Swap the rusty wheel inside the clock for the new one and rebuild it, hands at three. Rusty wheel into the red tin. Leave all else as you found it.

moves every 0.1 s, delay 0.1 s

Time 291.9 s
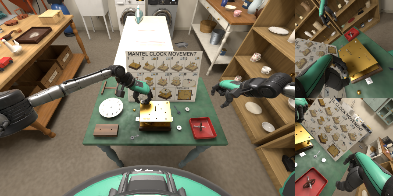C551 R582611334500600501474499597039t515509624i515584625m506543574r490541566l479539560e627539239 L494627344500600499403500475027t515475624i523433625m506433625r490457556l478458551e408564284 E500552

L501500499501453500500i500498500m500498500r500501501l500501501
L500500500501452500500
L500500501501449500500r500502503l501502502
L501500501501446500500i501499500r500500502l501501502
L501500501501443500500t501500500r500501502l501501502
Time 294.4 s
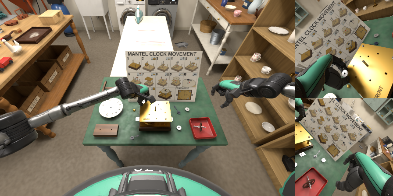C551 R582612334500600501475499597039t515509624i515584625m506543574r490541566l479539560e626539239 L494628343499600500432499427017t517470624i524438625m506438625r490460559l479460553e407569280 E500552

L499500500499547499500t498488497i499505499r500499498l500499499e500478516
L499500500499547499500
L499500500499549499500
L499500500499550499500t497488497r499499499l500499499
L500500501499552500500
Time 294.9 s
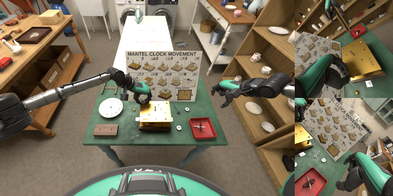C551 R582612334500600501475499597039t515509624i515584625m506543574r490541566l479539560e626540239 L494628343500600500400500493018t516470624i523438625m506437625r491459557l479459552e413564288 E500552

L500500501500554500500t498489497m500508497
L500500500499542500500t499495499i500502500m500503499
L500500500499521500500t501500500i500499500m500499500r501501500l500501501
L500500500500490501500t500501500
L500500500500462501500t500501500i500498500m500498500e463504485
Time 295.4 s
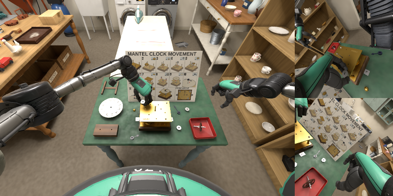C551 R582612334499600500475499597039t515509624i515584625m506543574r490541566l479539560e626540238 L494627343500600500413500549021t517472625i524437625m506437625r491459557l478459552e425563293 E500552

L499500500500447500500t499501500i500497500m500497500
L499500499500446499500t500503500i500495500m500495500
L500500499501448499500
L502500499500449499500i499496500e480517476
L502500500500449499500r500500501e493532471
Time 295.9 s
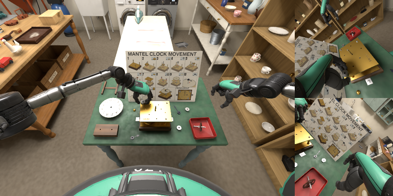C551 R582612334500600501474499597039t515509624i515584625m506543574r490541566l479539560e627540239 L494627343499600500404499470028t516475624i524432625m506432625r491460557l478460552e408565283 E500552

L500500501501448500500i500499500m500499500r500501502l501501502
L499500501501447501500t499500500
L500500501501445501500r500501502
L501500501501442500500r500500502l500500502
L501500501501439501500r500500502
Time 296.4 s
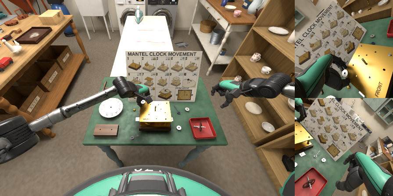C551 R582612334500600501475499597039t515509624i515584625m506543574r490541566l479539560e627540239 L494628343501600499465499406030t515475624i523431625m506431625r491461559l479461554e414580275 E500552

L500500501501438501500t500499500r499499505l500500505
L500500500501438501500t500495500i500504500m500505500r499499506
L500500499500439501500e562508506
L501500498500454502500t500495500i500504500m500505500
L501500499500476502500t501501500i500504500m500505500
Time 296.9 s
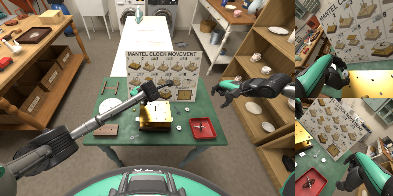C551 R582612334500600501475499597039t515509624i515584625m506543574r490541566l479539560e626540239 L494628344502600500564499423023t514472625i524434625m506435625r490460566l479461559e441587276 E500552

Li500504500m500501500
L499500500i500504500
Lt500499500i500499500m500502499
Lt501493498i500502499m500504498r500500499
Lt501488497i499504498m500506498r500500497l500500497
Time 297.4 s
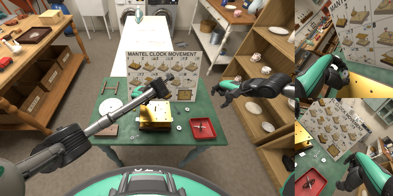C551 R582612334500600500474499597039t515509624i515584625m506543574r490541566l479539560e627540239 L494628344500600500573500431021t515473624i524437625m506437625r490460566l479461559e443587276 E500552

Lt501491498i499504499m500505499l501500497
Lt501491498i499504499m499505498r500500497
L500499500500505500500m499506498r500500497l501499498
L500500500500526500500l501499498
L500500500499547500500t501491498r500500497l500500498
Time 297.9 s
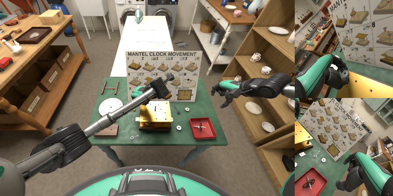C551 R582612334499600500475499597039t515509624i515584625m506543574r490541566l479539560e626540239 L494628344500600500563500422018t515470624i523438625m506438625r490460561l479460555e439587275 E500552

L499500499499558500500t500490498r500500497l500500498e441491496
L499500499500560500500t500489497i499505499l500500498
L500500500500560499500t500487496i499506498m500506497r500499497l500499498
L500500500499560499500t499488496l500499498
L500500500499558499500
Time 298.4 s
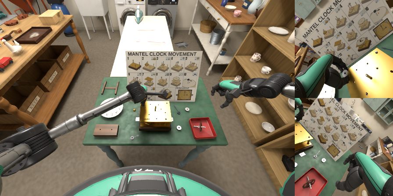C551 R582612334500600501474499597039t515509624i515584625m506543574r490541566l479539560e627540239 L494628343499600500475500403017t516470624i523438625m505438625r490459558l479459552e414580275 E500552

L500500500499556499500r500499499l500499499
L500500499499554499500
L500500499500552499500t496488496r500499499e498477519
L500500499500551499500
L499500500499551500500t493489497m501506498r499499499
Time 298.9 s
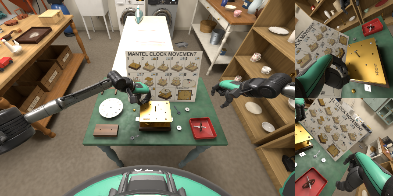C551 R582612334500600500475499597039t515509624i515584625m506543574r490541566l479539560e626540239 L494628343499600501404500472016t520469624i523437625m505438624r490458556l478458551e409568282 E500552

L500500500498553500500
L500500499499557500500t492489497i500508498
L500500499500553499500
L500499499500533499500
L500499499500513500500
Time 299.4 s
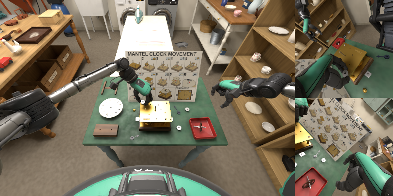C551 R582612334500600500475499597039t515509624i515584625m506543574r490541566l479539560e626539238 L494627343501600500413501550017t517470624i524438625m506439624r490458556l478458551e427565293 E500552

Lt494487496i499506499m500504499r500499500
hold
Lt494488496i499505498
Lt498495499i499502499m501502499
Lt501500500i500500499m500500499r500501500
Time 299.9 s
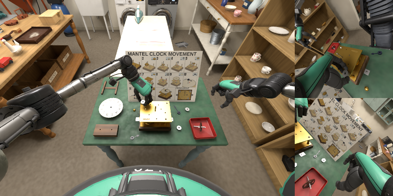C551 R582612334500600500475499597039t515509624i515584625m506543574r490541566l479539560e626540238 L494627343501600500416501554018t516471624i524438625m505439625r490457556l478458551e429565293 E500552

Lt500501500i500499500m500499500
Lt500502500i500498500m500498500
Lt499502500i500497500m500498500
Lt499504500i500496500m500496500
Lt499505500i500494500m501492500r500500503l501502502
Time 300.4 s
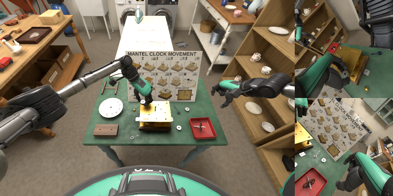C551 R582612334500600501475499597039t515509624i515584625m506543574r490541566l479539560e626540239 L494627343500600500416500554024t517474625i524434625m505436625r490458556l478458551e428565293 E500552

Lt499504500r500501504l500501503
Lt499502500r500502507l501502506
Ll500501503
L500494500t499500500r500501504l501502503
L500486500i499499501r500500502l500501503
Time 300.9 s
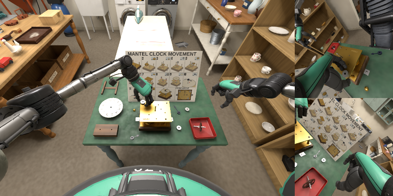C551 R582612334500600500475499597039t515509624i515584625m506543574r490541566l479539560e626540239 L494627343500600500416500554034t516478625i524430625m506429625r490460563l478461556e428564293 E500552

L500481500r500500502
L500482500r500500502e494491503
L500488500
hold
L500499499
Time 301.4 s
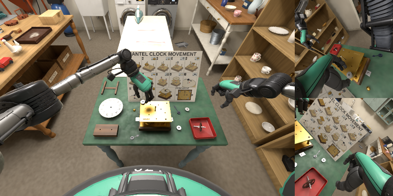C551 R582612334500600500475499597039t515509624i515584625m506543574r490541566l479539560e626540239 L494620343500600500416500554034t515478625i523429626m506429625r490460566l478461559e426562294 E500552

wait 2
Ri500501500
Rt500497500i501505501m500500506
Rt499490501i504513501m499508527
Rt500485500i505515500m499533545
Rt500484499i506513499m500556543
Rt500488498i505510498m501550524
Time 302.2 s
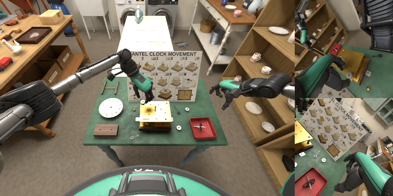C551 R582612334500600500475499597075t515495624i520600625m505571620r490541566l479539560e626540239 L494620343500600500416500554034t515478625i523429626m506429625r490460566l478461559e426562294 E500552

Rm501529507
Rm501515499
hold
Rt500499500m500505499
hold
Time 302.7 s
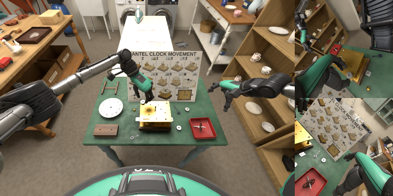C551 R582612334500600501475499597096t515488623i524605624m506606625r490541566l479539560e626540239 L494620343500600500416500554034t515478625i523429626m506429625r490460566l478461559e426562294 E500552

hold
hold
R491511505500486500500t500504501i500492501m500496500
R482523510500471500500t500509501i500486501m500490500
R475532514500462500500t500511501i500485501m500488500
R473532516501459499500t500513500i500487500m500488500
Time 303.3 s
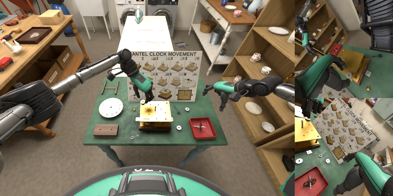C551 R576619338500600500446500584084t515496624i524592625m506597625r490541566l479539560e623552244 L494620343500600500416500554034t515478625i523429626m506429625r490460566l478461559e426562294 E500552

R472533517501457499500t500512500i500487500m500488500
R472533516501456500500t500513500i500488500m500488500
R472533516501457500500t500514500i500488500m500488500
R472533515501459500500t500512500i500495500m500488500
R480529511501470500500t500510500i500495500m500490500
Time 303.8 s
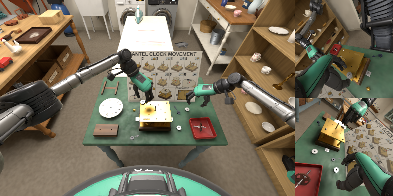C551 R560638346499600500402499519044t515517624i524575625m506577625r490541566l479539560e604571264 L494620343500600500416500554034t515478625i523429626m506429625r490460566l478461559e426562294 E500552

R489523506501483500500t500501500m500499500
R497513502501493499500t501506499i500493499m500498499r500500498l500501498
Rt500502500i500499500m500498500r500499500l500501500
R501500499t500503500i500499500
Rt501509499i500497500m500494499r500500498l500500499
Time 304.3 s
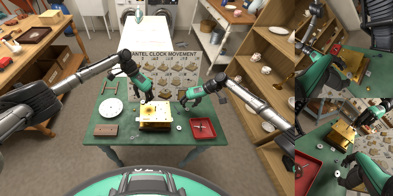C551 R559643347500600500400500509035t515522624i524571625m506573625r490540566l479540559e597574270 L494620343500600500416500554034t515478625i523429626m506429625r490460566l478461559e426562294 E500552

Rt500501500i500501500m500499500r500501500l500499500
Rt500498500
Rr500500502
hold
hold
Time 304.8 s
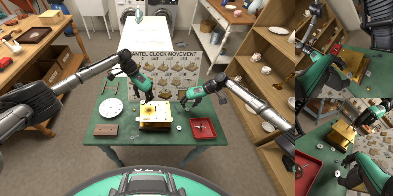C551 R559643347500600501400500509036t515521624i524572625m506572625r490540566l478539559e598574270 L494620343500600500416500554034t515478625i523429626m506429625r490460566l478461559e426562294 E500552

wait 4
R500508500
R501515500
R500517500
R500513500
R500511500
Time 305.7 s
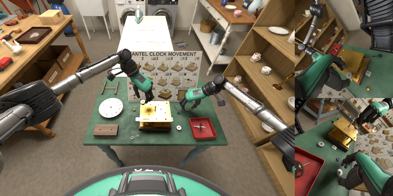C551 R559648347500600500400500509036t515521624i524572625m506572625r490540566l478539559e595575271 L494620343500600500416500554034t515478625i523429626m506429625r490460566l478461559e426562294 E500552

R500509500
R500506500
hold
hold
Rt500502500i500498500m500498500
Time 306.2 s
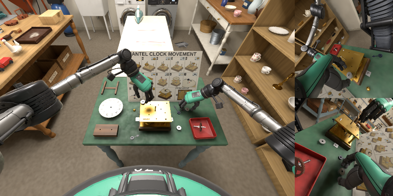C551 R559652347500600501400500509035t515522624i524572625m506572625r490540566l478539559e593576271 L494620343500600500416500554034t515478625i523429626m506429625r490460566l478461559e426562294 E500552

Rt500505500i500496500m500495500
Ri500496500
Ri500496500m500495500
Rt500503500i500496500m500495500
Rt500503500i500496500m500495500
Rt500503500i500496500m500495500
